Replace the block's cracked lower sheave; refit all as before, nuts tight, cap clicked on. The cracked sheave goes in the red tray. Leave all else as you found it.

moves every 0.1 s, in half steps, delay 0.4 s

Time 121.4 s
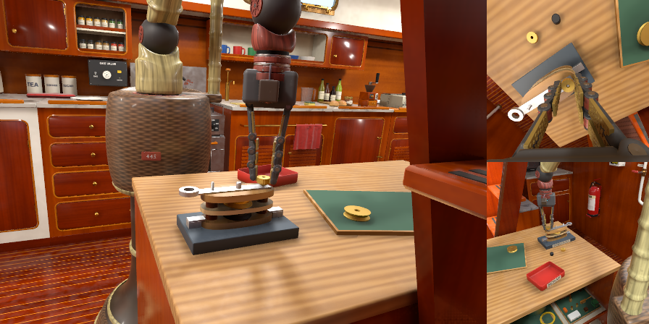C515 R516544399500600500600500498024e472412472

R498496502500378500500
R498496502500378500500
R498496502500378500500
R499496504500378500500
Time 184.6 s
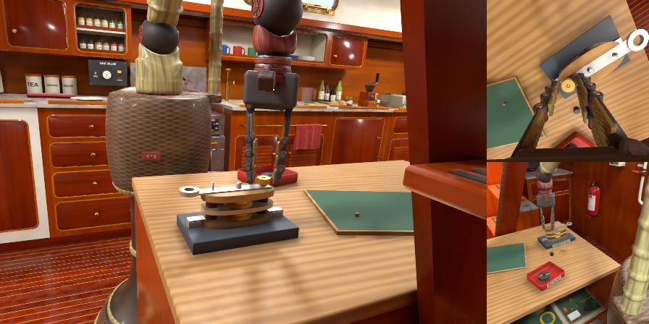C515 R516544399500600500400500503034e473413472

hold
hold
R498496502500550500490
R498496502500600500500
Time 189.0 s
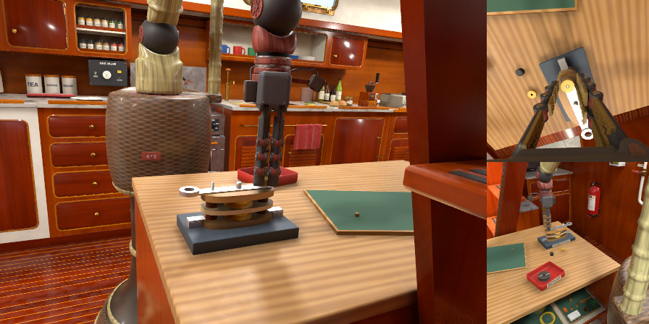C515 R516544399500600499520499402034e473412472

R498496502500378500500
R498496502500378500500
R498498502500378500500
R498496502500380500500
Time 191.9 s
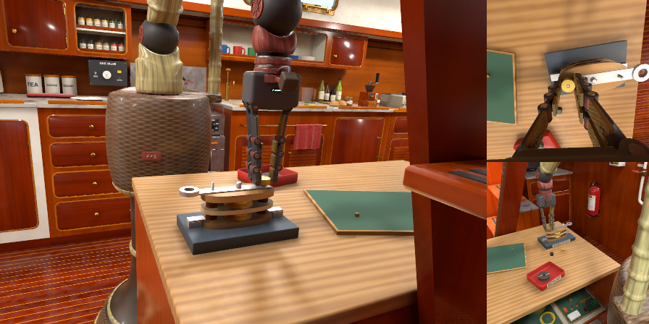C515 R516544399500600500404500471024e473412472

R498496502498622500500
R498496502500622498500
R498496502500622498500
R498496502498622498500
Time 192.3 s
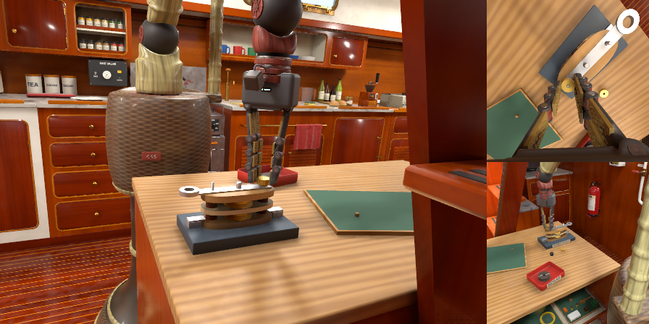C515 R516544398500600500412500548024e473412472

R498496502498622500500
R498496502498622500500
R498496502498622498500
R498496502498622498500
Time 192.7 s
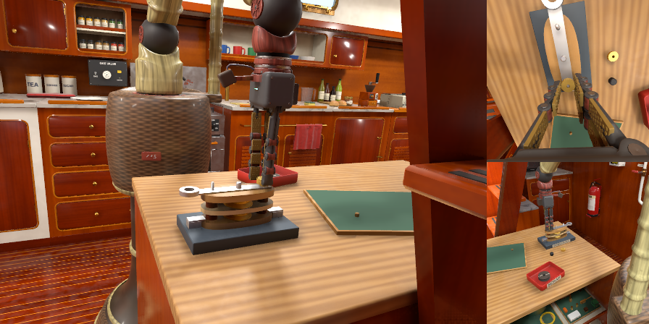C515 R516544398500600500483500599024e473412472

R498496502498622498500
R498496502500622498500
R498496502500622498500
R498496502500622498500
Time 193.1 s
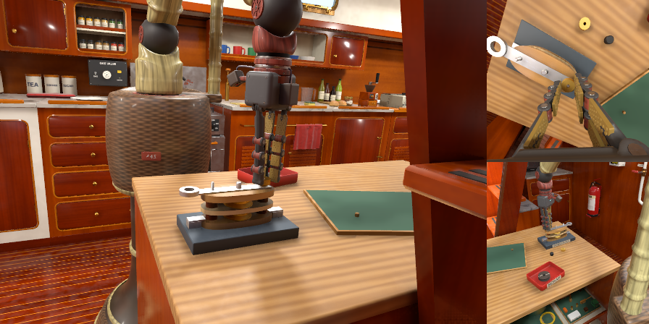C515 R516544398500600500567500575024e473412472

R498496502500622498500
R500496502498622498500
R498496502498622498500
R498496502498622498500
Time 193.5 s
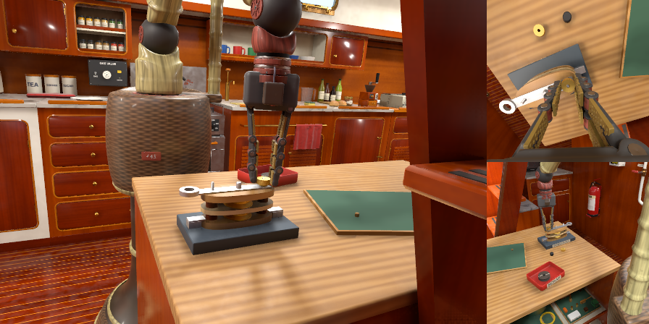C515 R516544399500600500600500495024e473412472

R498496502500622498500
R498496500498622498500
R498496500498622498500
R498496500498622500500
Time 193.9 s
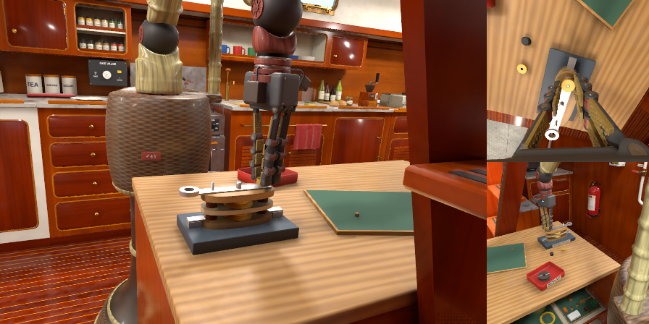C515 R516545399500600500558500419024e473413472

R498496502498614500510
R498496502498572500500
hold
hold
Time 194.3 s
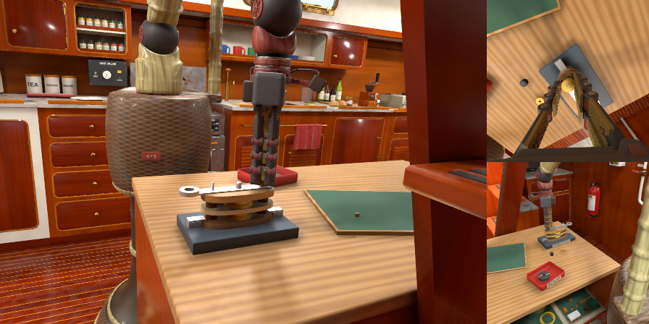C515 R516545399500600501472501404024e473413472

R498496502498500500500
hold
R496496503500492500500
R496496503500450500500
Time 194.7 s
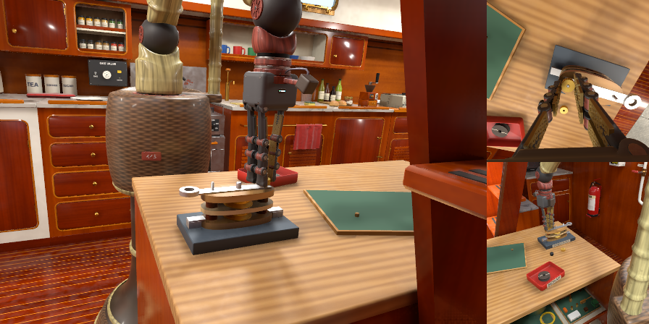C515 R516545399500600500427500432024e473413472

R498496500500404500500
R498496502500382500500
R498496502500380500500
R496496503500378500500
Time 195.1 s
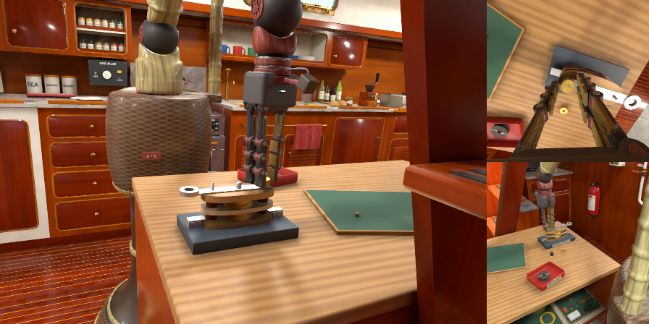C515 R516545399500600500428500431034e473413472

R496496503500378500500
R496496503500378500500
R498496502500378500500
R498496502500378502500
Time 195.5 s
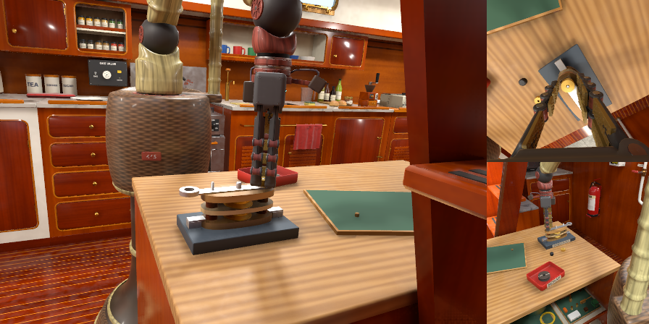C515 R516545399500600500498500400034e473413472

R498496502500378502500
R498496502500378500500
R498496500500380500500
R496496503500380500500
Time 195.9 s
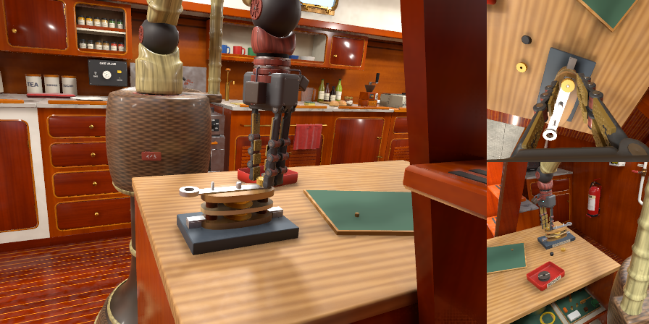C515 R516545399500600500577500436034e472412472

R496496503500378500500
R498496502500378500500
R498496502500378502500
R498496502500378502500
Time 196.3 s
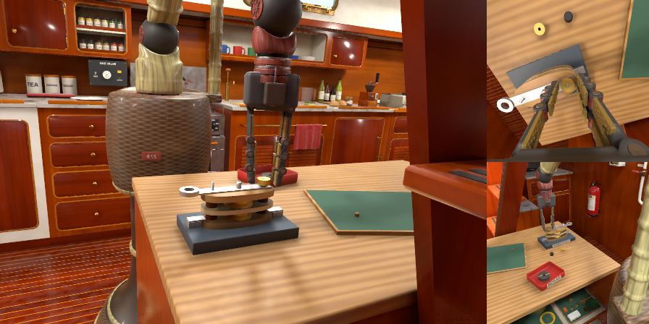C515 R516545399500600500598500520034e473412472

R498496502500378500500
R498496502500378500500
R496496503500378500500
R498496502500378500500
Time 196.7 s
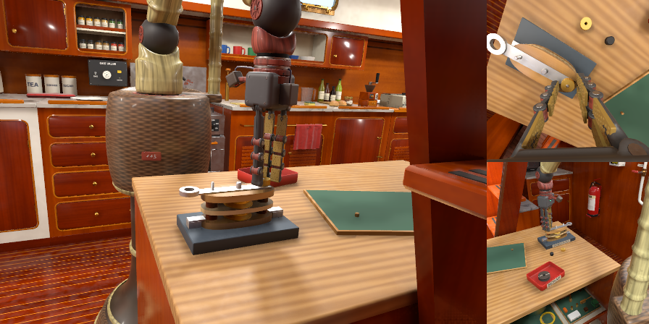C515 R516545399500600500546500589034e473413472

R498496502500380500500
R498496502500380500500
R498496502500378500483
R496496501500378500500
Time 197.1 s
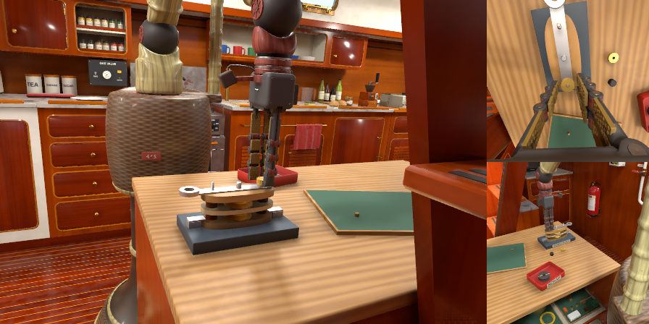C515 R516545399500600500459500591034e473413472

R496496503500386500500
R498496502500428500500
R498496502500472500500
Re507502489
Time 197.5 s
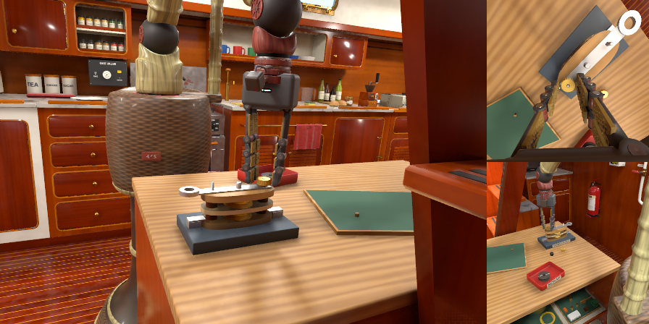C515 R516545399500600500403500525034e473413472

hold
hold
R498496502500502500490
hold
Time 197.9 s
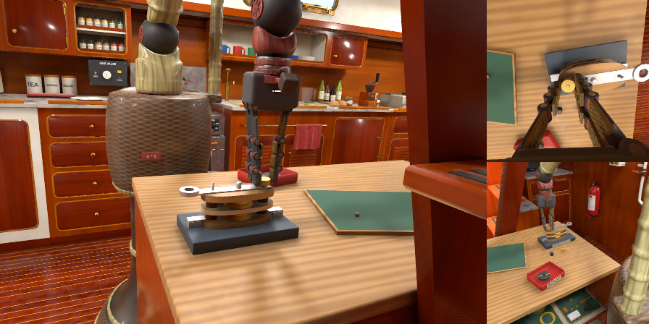C515 R516545399500600500404500471024e473413472

hold
R496496503500544500500
R496496503500588500500
R496496503500606500500
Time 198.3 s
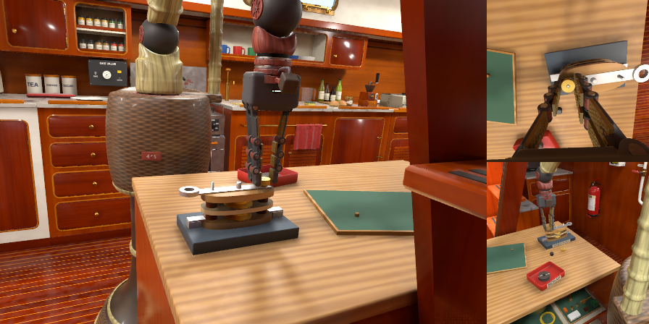C515 R516545399500600500404500471024e473412471

R496496503498608500500
R498496502498608500500
R498496502500608500500
R498496502500608498500
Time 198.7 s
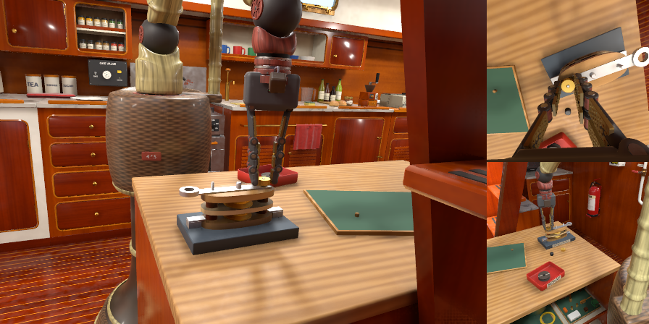C515 R516545398500600500400500502024e473412471

R498496502500608498500
R498496502500608498500
R498496502498608498500
R498496502498608498500
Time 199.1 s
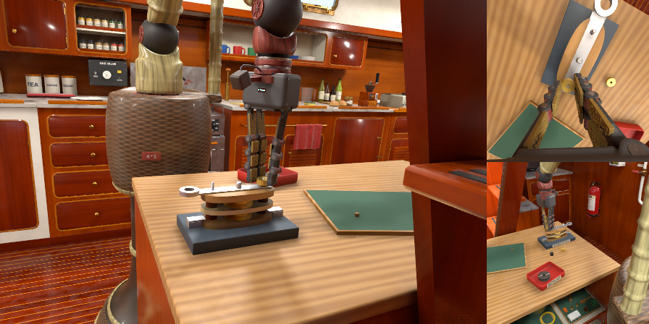C515 R516545398500600500431500573024e473412472

R498496502498608498500
R498496502500610500500
R498496502500610500500
R498496502500610498500
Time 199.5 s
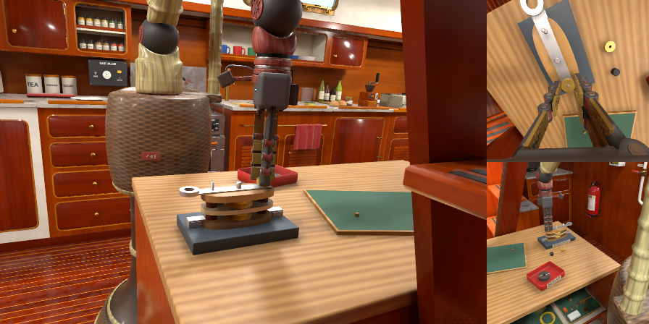C515 R516545398500600500504500600024e473412471

R498496502498610498500
R500496502500612498500
R500496498500612498500
R498496502500610498500
